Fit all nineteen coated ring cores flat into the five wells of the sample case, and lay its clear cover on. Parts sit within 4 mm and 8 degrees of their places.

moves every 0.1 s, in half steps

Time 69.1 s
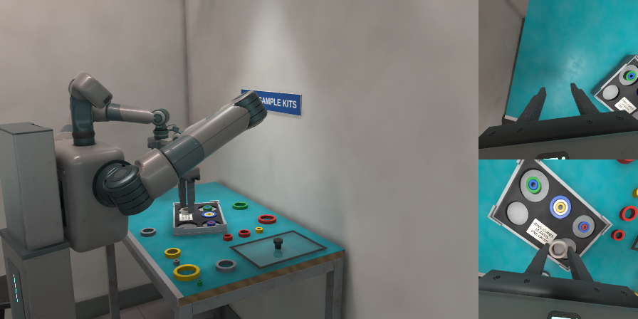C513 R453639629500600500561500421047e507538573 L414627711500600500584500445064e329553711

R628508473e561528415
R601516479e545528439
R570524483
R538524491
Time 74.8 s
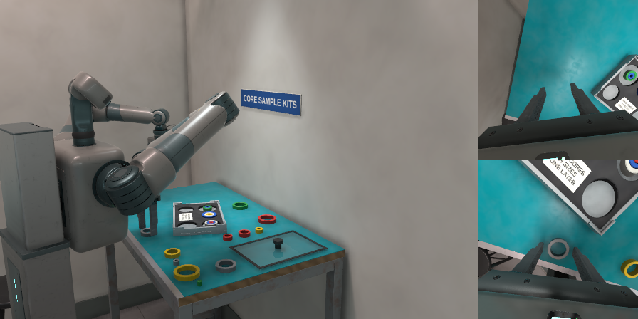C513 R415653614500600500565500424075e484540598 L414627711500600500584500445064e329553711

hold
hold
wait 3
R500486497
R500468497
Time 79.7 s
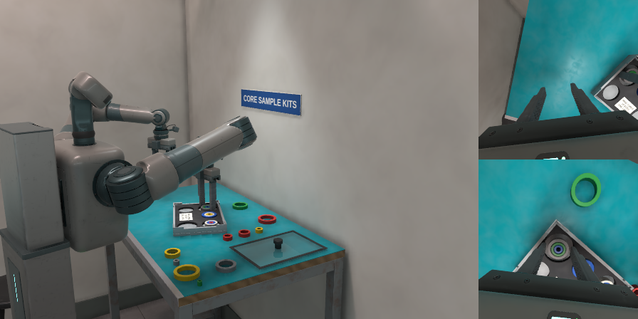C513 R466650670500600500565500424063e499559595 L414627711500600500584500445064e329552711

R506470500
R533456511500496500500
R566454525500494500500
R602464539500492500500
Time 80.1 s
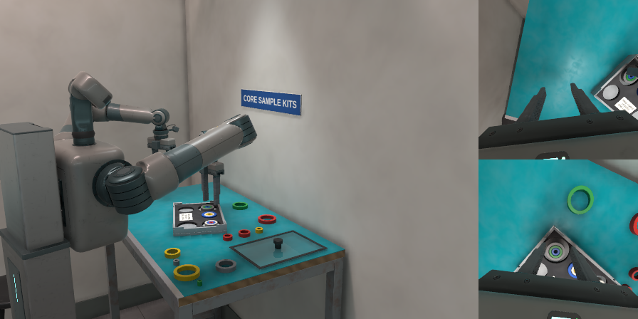C513 R472644673500600500567500426063e499557594 L414627711500600500584500445064e329552711

R623480550500490500525e496530513
R633494554500488500500e488540522
R630500554501488499500
R608508545501490499500
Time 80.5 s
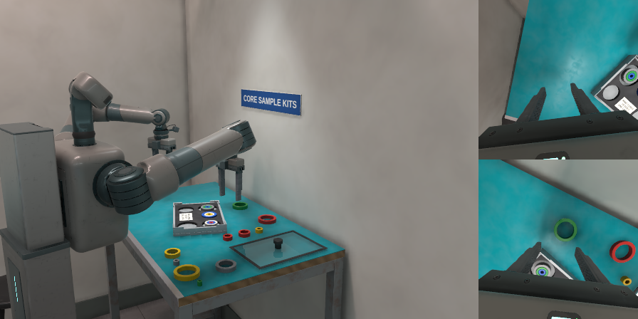C513 R492643682499600499571500430088e498562597 L414627711500600500584500445064e329553711

R581512533
R548514519501496499500
R523512510
R509508502
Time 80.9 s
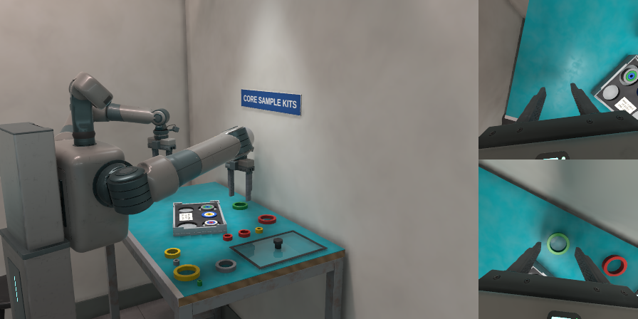C513 R500646685499600500573500431088e496568600 L414627711500600500584500445064e329553711

hold
hold
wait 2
R500510497
R500522497
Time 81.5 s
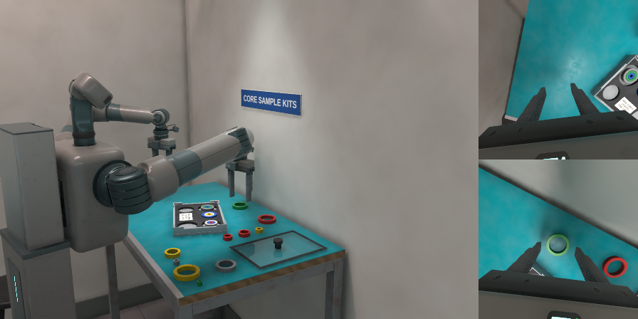C513 R500646685500600500573500431088e496568600 L414627711500600500584500445064e329553711

R499532499
R499536499
R499530499
R498522496
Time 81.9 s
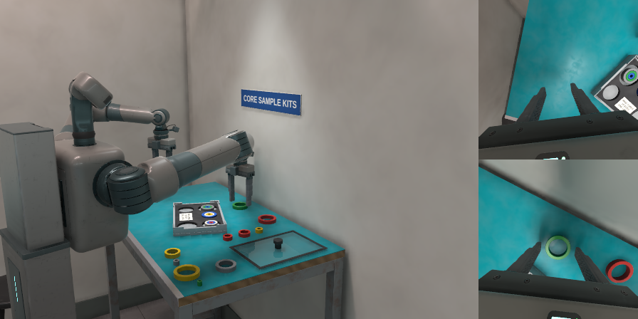C513 R500652686500600500573500431088e496572601 L414627711500600500584500445064e329553711

R500510497
hold
R500500497
R500498497500500500468
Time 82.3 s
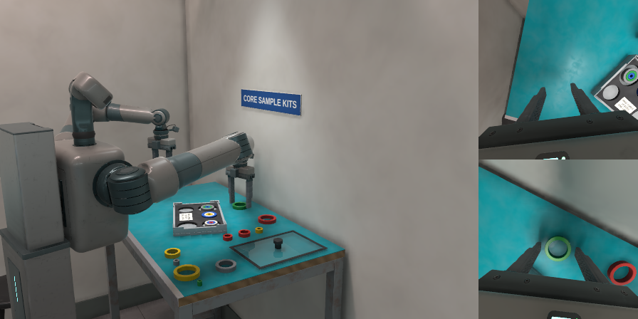C513 R500653686500600500573500431088e496573601 L414627711500600500584500445064e329553711

hold
hold
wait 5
R498498496
hold
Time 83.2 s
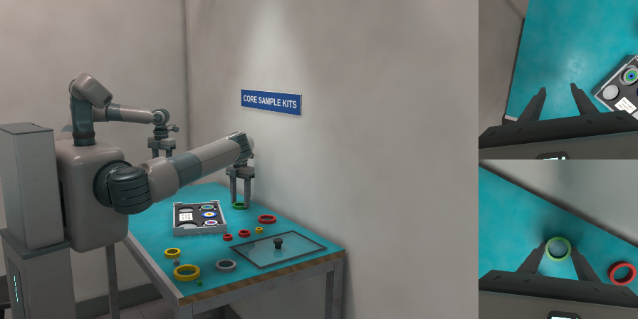C513 R500653686500600500573500431066e496573601 L414627711500600500584500445064e329553711

hold
R498496496
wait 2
R498482496
R498466496
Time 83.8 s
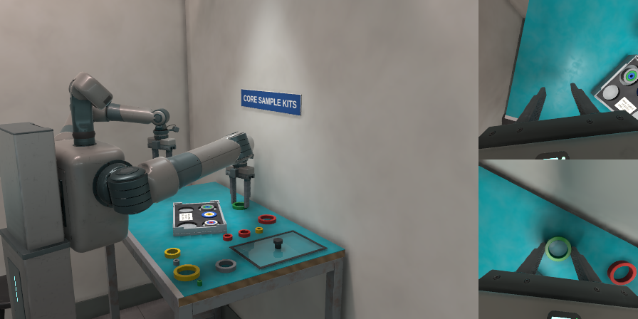C513 R500653686500600500573500431066e496573601 L414627711500600500584500445064e329553711

R494434486
R487414472501498499500
R473420440500496500500
R459444408500494500500e555434425
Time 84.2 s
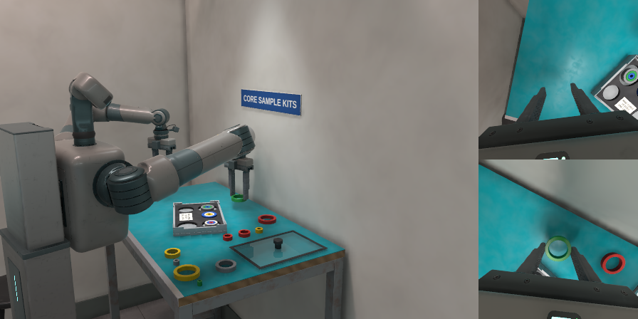C513 R499642682501600500573500432066e499565597 L414627711500600500584500445064e329553711

R447470381e565440408
R439486365499494501500e564448404
R434494358499494501500e558456404
R434498356499492501500e550460407
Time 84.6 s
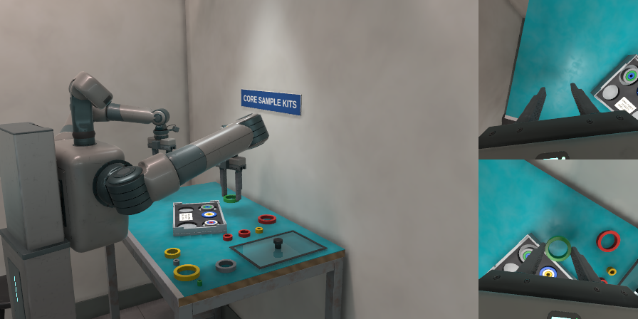C513 R490639663501600501575500434066e509555581 L414627711500600500584500445064e329553711

R436500357499492501500e543466412
R434500358e537470418
R436502360497494503500e532476424
R437506364497494503500e527482432
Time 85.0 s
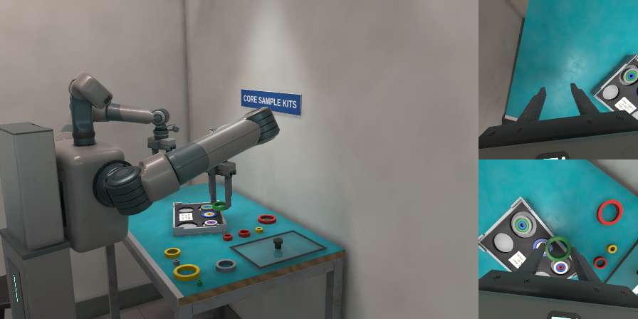C513 R480639641501600501578500437066e516548567 L414627711500600500584500445064e329553711

R448516388497494503500e522492447
R461524415
R477526449
R489522474
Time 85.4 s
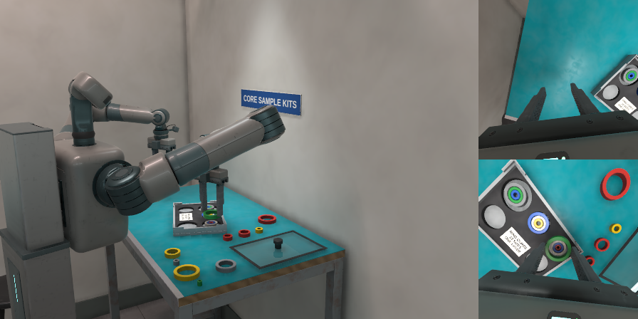C513 R473642626500600500579500439066e519547560 L414627711500600500584500445064e329553711

R495514490
R498506496
hold
hold
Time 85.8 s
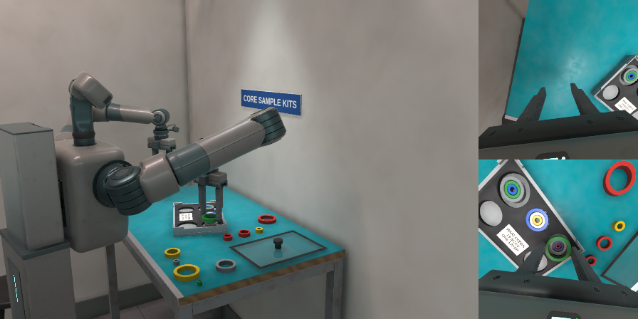C513 R473644625500600500579500439066e519548560 L414627711500600500584500445064e329553711

R500504497
R500512497
R501518499
R500522497
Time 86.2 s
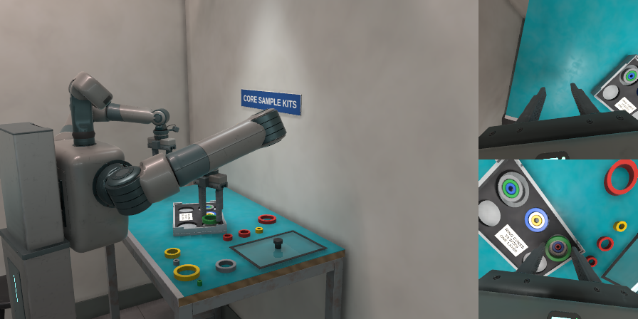C513 R473646625500600500579500439066e519549560 L414627711500600500584500445064e329553711

R500520497
R500520497
R499516499501500499500
R499514499
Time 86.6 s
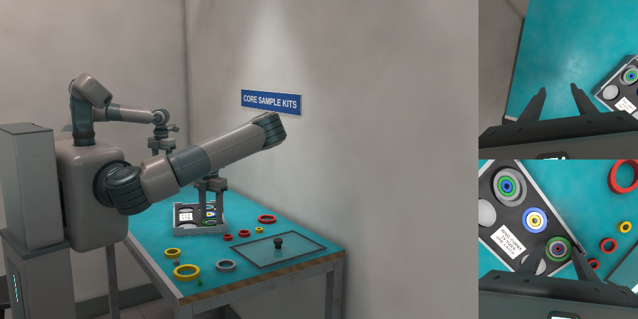C513 R473649625500600500580500439066e520552561 L414627711500600500584500445064e329553711

R499510499
hold
hold
hold
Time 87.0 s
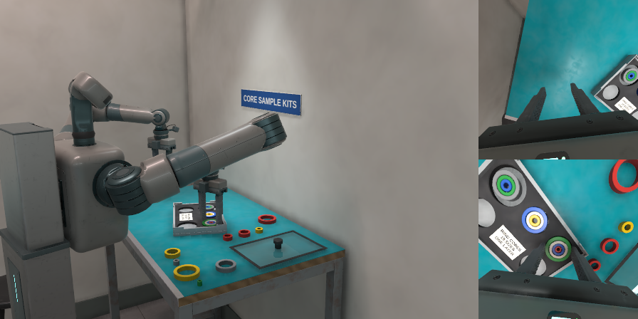C513 R472650625500600500580500439066e520553562 L414627711500600500584500445064e329553711

R500500497500500500510
R500500497500500500506
hold
hold
hold
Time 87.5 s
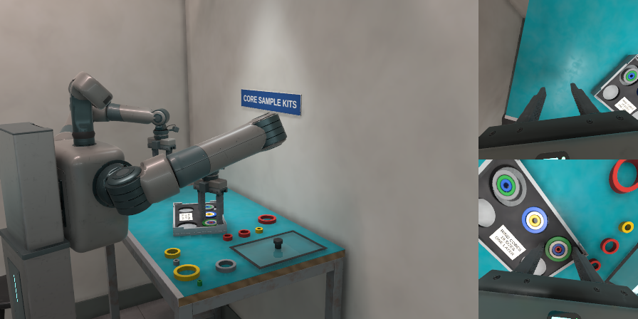C513 R472650625500600500580500439072e520553561 L414627711500600500584500445064e329553711

hold
R500492497
R500482497
R500462497
R500448497e494468489
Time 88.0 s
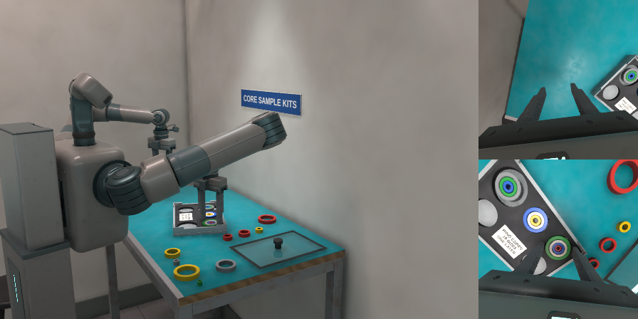C513 R472647625500600500580500439072e520552561 L414627711500600500584500445064e329553711

R500448497
R500458497
R500474497
hold
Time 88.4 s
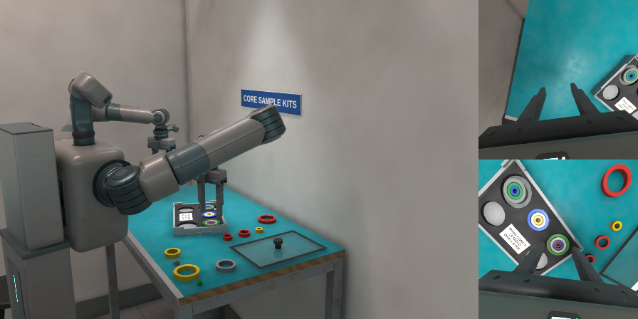C513 R473641625500600500580500439072e519547559 L414627711500600500584500445064e329552711

hold
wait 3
L500494497
L500492497
R500500497e502498504 L500488497e504492501
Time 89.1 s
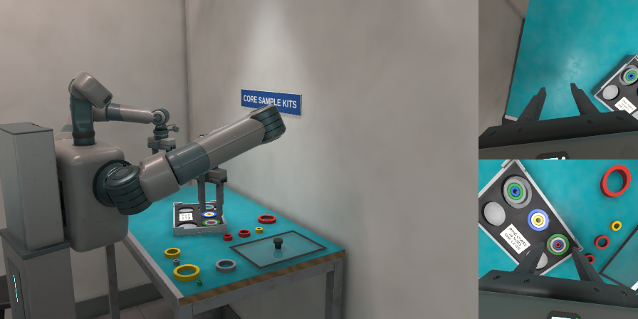C513 R473641625500600500580500439072e519547559 L414627711500600500584500445064e329552711

Re502496507 L500484497e506486500
Re502494507 L500480497e504482501
Re503494508 L500478497e504480501
Re503494508 L500474497e504478501
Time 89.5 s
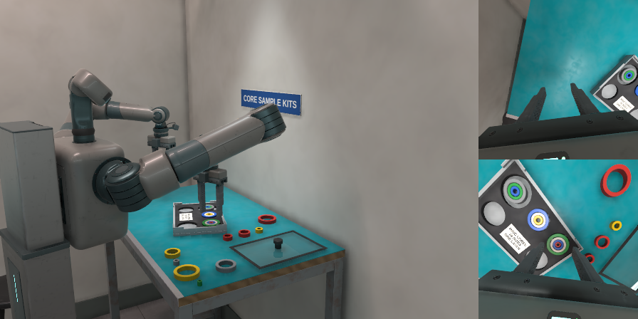C513 R473641625500600500579500439072e519545560 L414624711500600500584500445064e329550711

Re503492508 L500472497e504474501
Re503490511 L500468497e504470501
Re503490511 L500464497e504466501
Re505488513 L500460497e504462501
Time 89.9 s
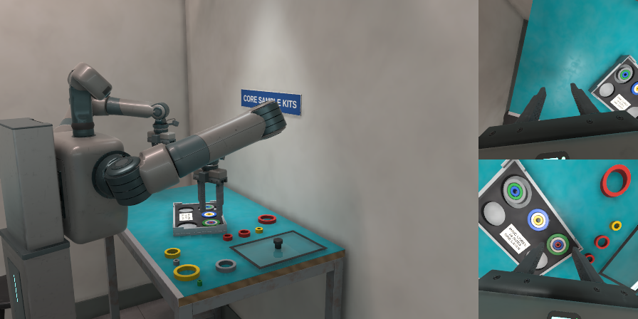C513 R473641625500600500580500439072e519543561 L414619711500600500584500445064e329545711

Re505488513 L500458497e504460501
Re505486513 L500456497e504458501
R500500497e503486514 L498452496e504456501
Re503484514 L498450496e504452501
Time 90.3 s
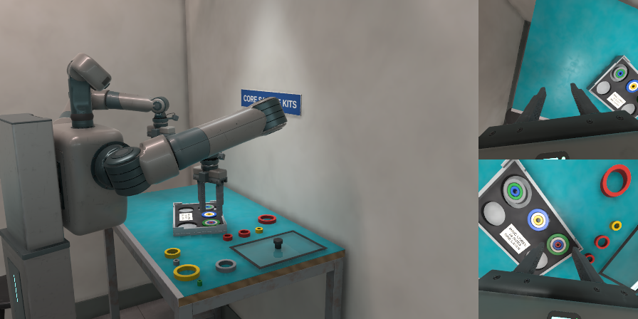C513 R473641625500600500579500439072e520541563 L414613711500600500584500445064e329539711

Re503484514 L500446497e504448501
Re503484514 L500444497e506446500
Re503486514 L500442497e506446500
Re503486514 L500440497e506446500
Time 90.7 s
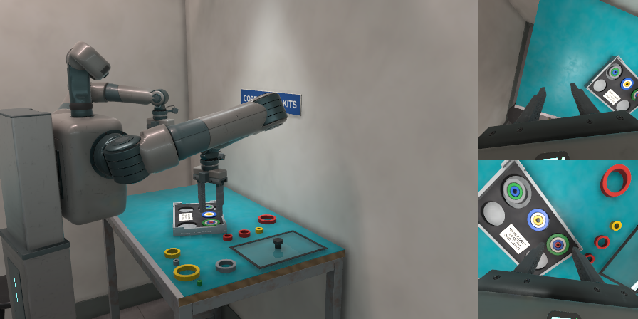C513 R473641625500600500579500439072e521538565 L414604711500600500584500445064e329530711

Re502486515 L500438497e504446501
Re502484515 L500438497e504444501
R500500497e502484515 L500436497e504442501
Re501484514 L500436497e506440500
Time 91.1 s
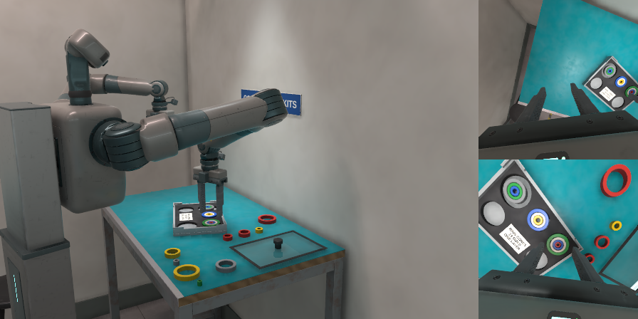C513 R473641625500600500580500439072e521535567 L414595711500600500584500445064e329521711

Re501486514 L500436497e506442500
Re499486513 L500438497e506444500
Re500486511 L500442497e504448501
Re499486513 L500444497e506448503
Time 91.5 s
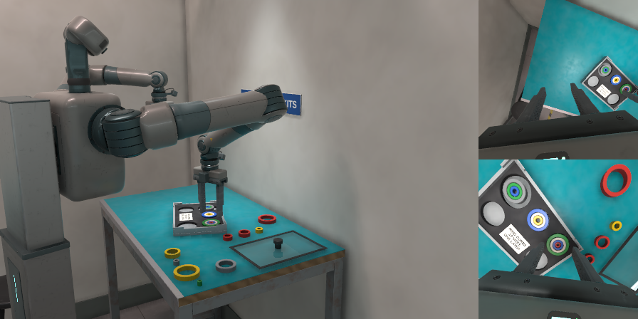C513 R473641625500600500579500439072e521532569 L414585711500600500584500445064e329512710

Re499486513 L500440497e506444503
Re498486511 L498440496e506440503
Re498486511 L498436496e506438500
Re496486510 L498440496e506442500
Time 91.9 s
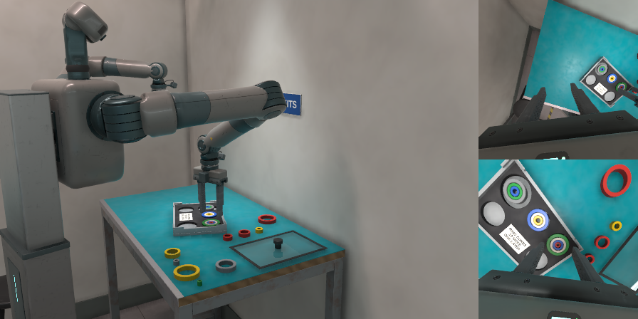C513 R473641625500600500579500439072e521529571 L414576711500600500584500445064e329503711

Re496488510 L500444497e507446501
Re496488510 L500442497e507446501
Re495488509 L500442497e507446501
Re495488509 L501444496e507446501
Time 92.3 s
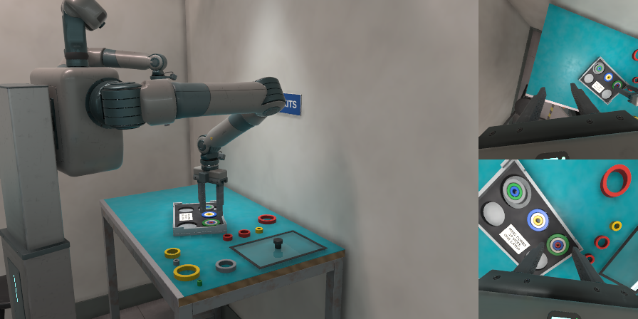C513 R473641625500600500579500439072e520527572 L414567711500600500584500445064e329494710

Re495488509 L501444496e507448501
R500498497e493488507 L500446497e506448503
Re493486507 L500446497e506448503
Re493486507 L498446496e506446503
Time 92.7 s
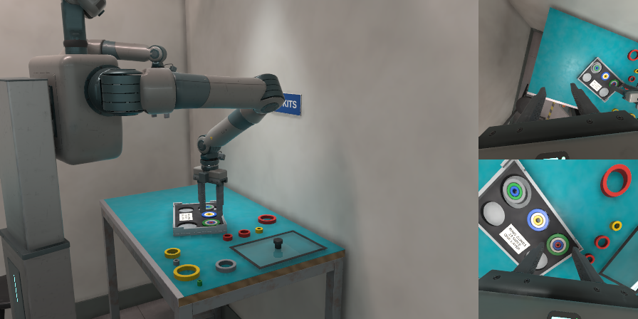C513 R473641625500600500579500439072e519525574 L414559711500600500584500445064e329486710

Re490486507 L498448496e506446503
Re490486507 L498450496e506444503
Re492488506 L500452497e507448501
Re492490506 L500456497e507454501
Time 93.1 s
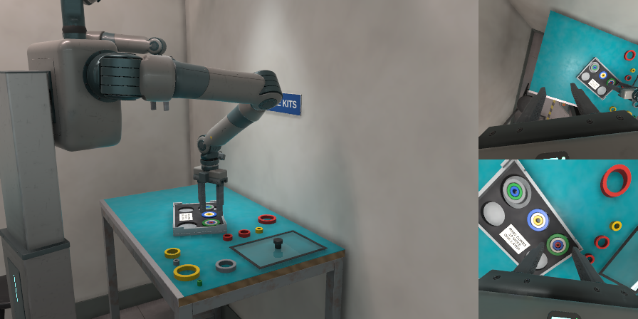C513 R473641625500600500579500439072e518522575 L414551711500600500584500445064e329477711

Re493492505 L500458497e507460501
R499496499e493492505 L501460496e507464501
R500496497e493492505 L500462494e507466501
Re494492503 L500466494e506470503
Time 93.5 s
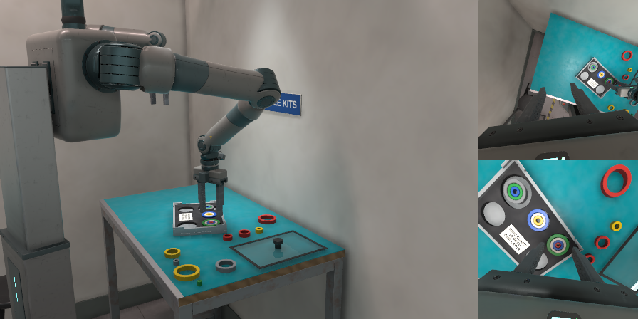C513 R473641626500600500579500439072e517521575 L414545711500600500584500445064e329471711

L498470496e507472501
Re494496503 L500474497e506478503
L500478497e507482501
L500480497e507486501
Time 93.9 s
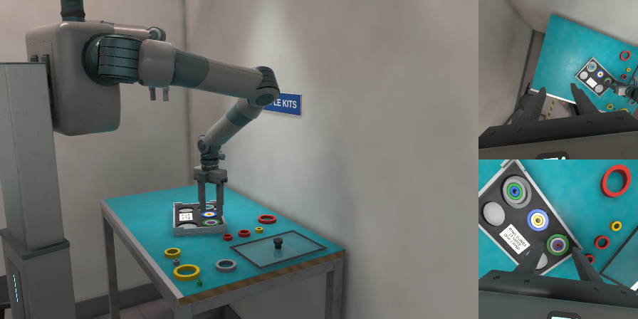C513 R473641625500600500579500439072e516520575 L414541711500600500584500445064e329467711

L498484496e504490501
R500496497 Le507492501
hold
hold
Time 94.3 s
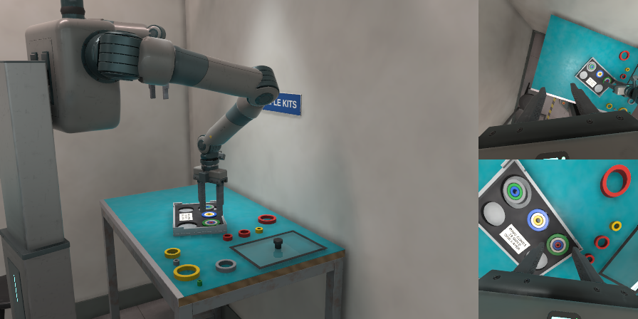C513 R473641625500600500579500439072e516519576 L414540711500600500584500445064e329465711

L500496497
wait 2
R498498485500500500462e506514484 L499510499
R499498469e515526463 L497528500
R497500438500502500500e524526444 L492564503
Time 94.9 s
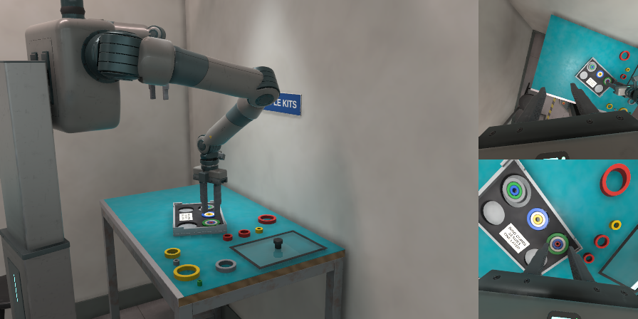C513 R472641624500600500579500439035e517521573 L414541711500600500584500445064e329466711

R499500409501506499500 L489592506500500500500
R496502383500508500500e538524405 L485620511
R497502367500508500500e539536384 L482636514
R495500360500508500500 L482644516
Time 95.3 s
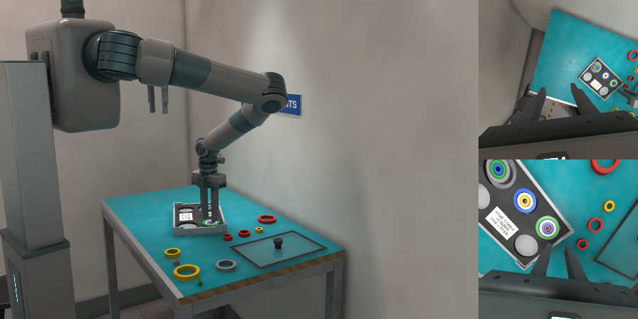C513 R472641608500600500577500437034e522525560 L412558713500600500584500445064e328473713

R497502356500508500500 L484646515e508576515
R495502354500508500500e524536359 L484646515e509580514
R495502354500510500500e518536353 L482646516e513576515
R495502354500510500500e510532349 L482646516e517570511
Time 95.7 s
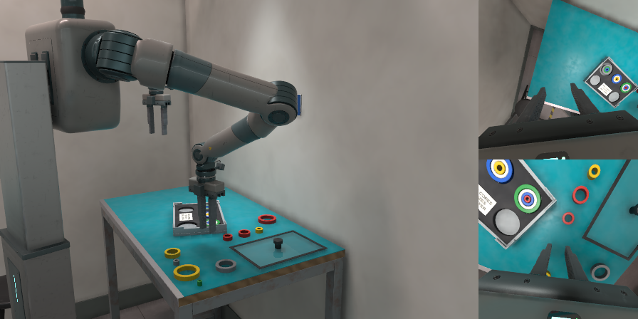C513 R472642586500600500574500433034e527531538 L410582716500600500584500445064e329485715

R497500356500510500500e500528343 L482646516
R497502356500508500500e493524339 L484646515e519582506
R497502356500508500500e481522328 L482644516
R495502354500508500500e474510335 L482640514
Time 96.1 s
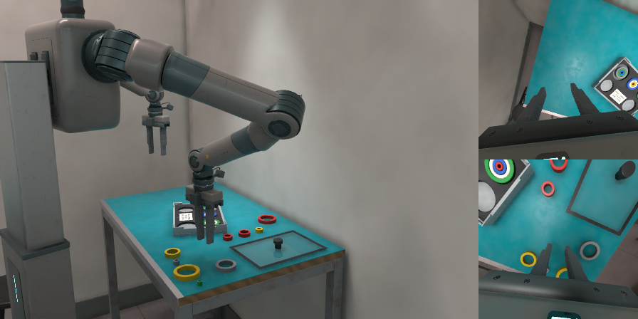C513 R471642563500600501571500430034e526535512 L407606719500600500584500445064e332497716

R494502356500508500500e466500330 L484628515
R495502357500510500500e460488336 L486602512
R497502356e455476345 L489574509
R497504361500508500500e451468352 L494540503
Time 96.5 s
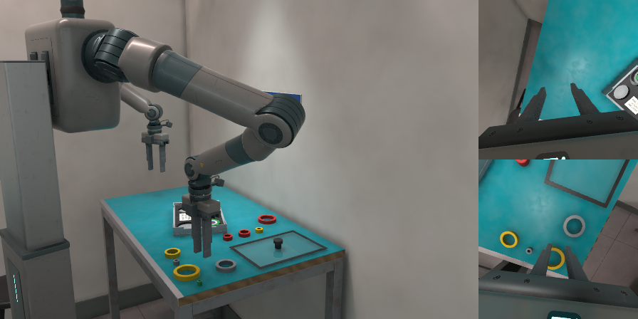C513 R471643540500600501567500426034e521534485 L405624722500600500584500445064e336506716

R499506371500508500500e449464366
R498510398 L499504499
R501514428
R503516462499502499500
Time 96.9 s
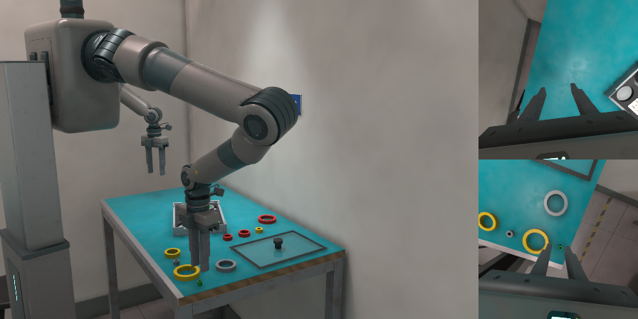C513 R471644523500600501565501424034e514529467 L404626722500600500584500445064e337507716

R504514484
hold
hold
hold
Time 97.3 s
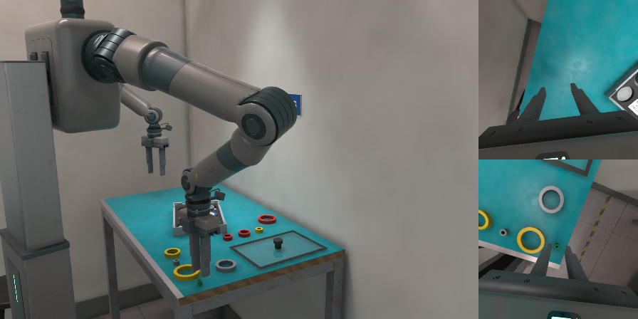C513 R472646521500600500564500424034e513529466 L405627722500600500584500445064e337507716

hold
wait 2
R497500500 L497498500
hold
R497500500
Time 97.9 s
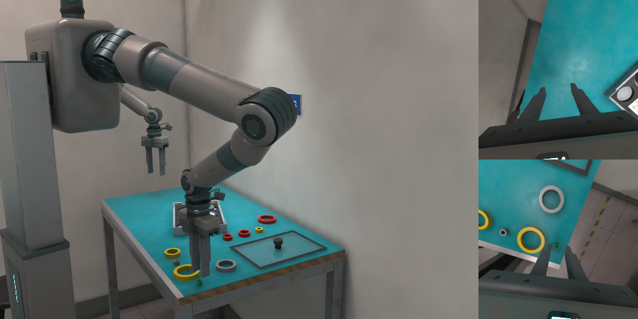C513 R471646521500600500564500424034e513529466 L404627722500600500584500445064e337507716

hold
hold
R494512500
R492524500
R492536500
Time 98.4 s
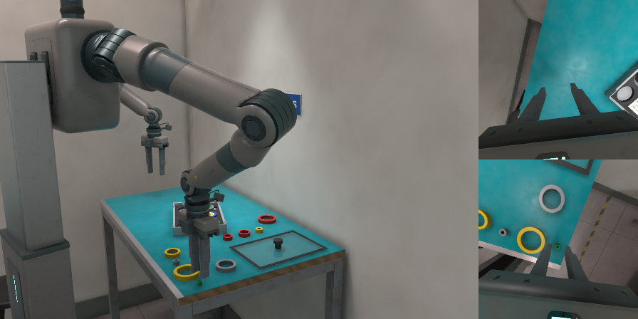C513 R471648521500600500564500424034e513531467 L404626722500600500584500445064e337507716

R494538500
R497532500
R497524500
hold
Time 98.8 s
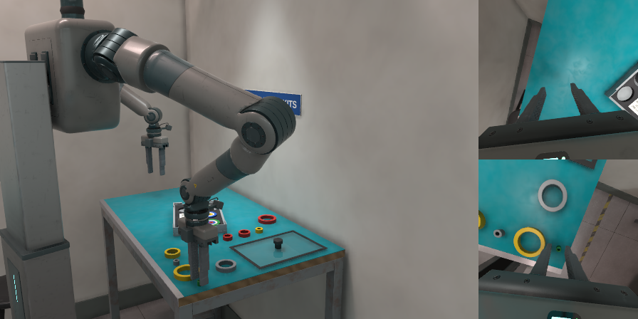C513 R470653521500600500564500424034e513535469 L404627722500600500584500445064e337507716

R499506499
hold
R499500499501502501466
hold
